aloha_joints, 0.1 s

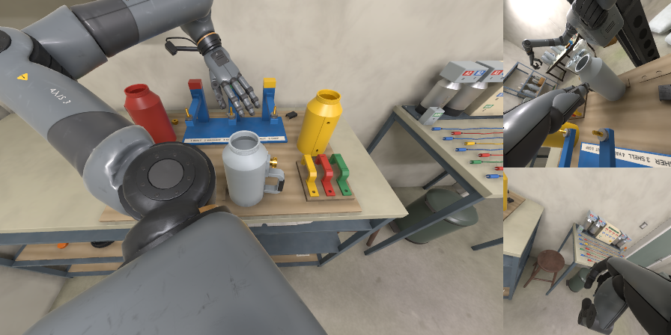R joints 47 68 -4 101 80 -96 6, 587 -345 281, 0 -1 -100, 91 42 0, 7, tips 17 30 107, 25 63 109, 6 44 75, -13 40 66. L joints 90 134 -83 106 147 -93 -98, 336 494 205, 19 1 -98, 0 100 1, 26, tips 61 -101 75, 33 -140 99, 6 -147 107, -21 -138 103. Torso joints 547. Base. Head 53 50. Camera 96 62 478, 38 52 -76, 80 -60 0
[1.565, 2.335, -1.452, 1.858, 2.565, -1.622, -1.702, 0.28, 0.061, -0.101, 0.075, 0.033, -0.140, 0.099, 0.006, -0.147, 0.107, -0.021, -0.138, 0.103, 0.825, 1.184, -0.071, 1.759, 1.400, -1.673, 0.107, 0.07, 0.017, 0.030, 0.107, 0.025, 0.063, 0.109, 0.006, 0.044, 0.075, -0.013, 0.040, 0.066, 0.547, 0.000, 0.000, 0.000, 0.931, 0.870]

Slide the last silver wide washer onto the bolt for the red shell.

[1.565, 2.335, -1.452, 1.858, 2.565, -1.622, -1.702, 0.01, 0.054, -0.090, 0.088, 0.031, -0.125, 0.112, 0.006, -0.076, 0.117, -0.016, -0.087, 0.115, 0.825, 1.183, -0.072, 1.759, 1.400, -1.673, 0.107, 0.07, 0.018, 0.029, 0.108, 0.026, 0.064, 0.109, 0.006, 0.044, 0.074, -0.013, 0.040, 0.066, 0.547, 0.000, 0.000, 0.000, 0.931, 0.870]
